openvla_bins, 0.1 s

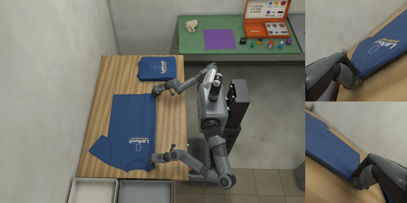R 20 -51 2155, -30 55 78, -95 -20 -22, 0, tips 16 37 124, 24 50 125, 6 50 125, -13 47 121. L 1 425 1818, -29 54 79, 96 19 22, 1, tips 17 -34 125, 24 -50 125, 6 -52 126, -13 -48 121. Base. Camera 1758, -5 -58 -81

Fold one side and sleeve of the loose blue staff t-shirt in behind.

130 128 128 128 128 128 0 128 128 128 128 128 128 128 128 128 128 128 128 130 129 128 129 127 128 0 128 128 128 128 128 128 128 128 128 128 128 128 128 128 128
